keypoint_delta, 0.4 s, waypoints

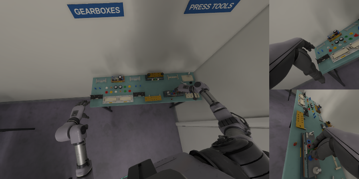R 422 853 298, -3 100 2, -90 -3 44, 3, tips 15 36 124, 21 53 125, 5 55 125, -12 42 56, -28 40 51. L -354 701 108, 1 97 23, 10 23 -97, 96, tips 15 12 123, 26 -105 124, 5 -106 125, -16 -106 122, -40 -102 103. Base. Camera 933, 0 93 36, 100 0 0

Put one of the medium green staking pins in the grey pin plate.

R501506494495500509503500505t501510497i500495498m500495498r500500500l500500500 L500500500 B500500500
